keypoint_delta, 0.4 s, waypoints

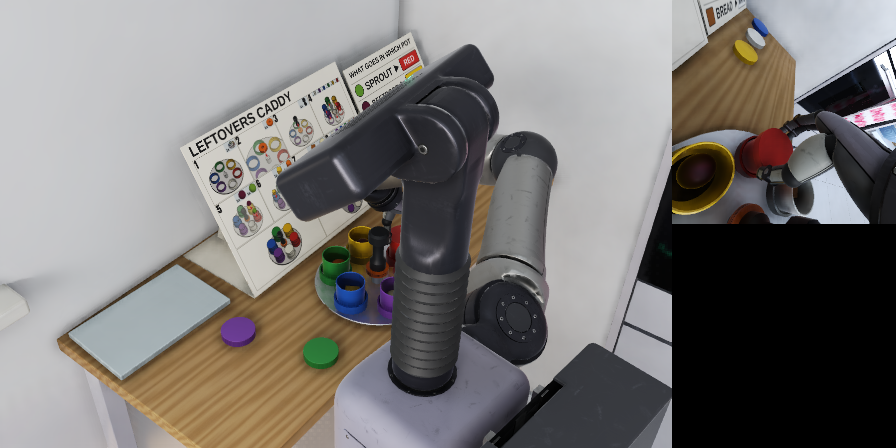R 122 882 1107, 0 100 0, 89 0 46, 51, tips 14 8 105, 19 72 105, 4 72 105, -8 36 47. Base. Camera 950, 0 61 79, 100 0 0

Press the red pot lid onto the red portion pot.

R500506500514500507488500494t502535491i499481498m500482496r500500500 B500500500
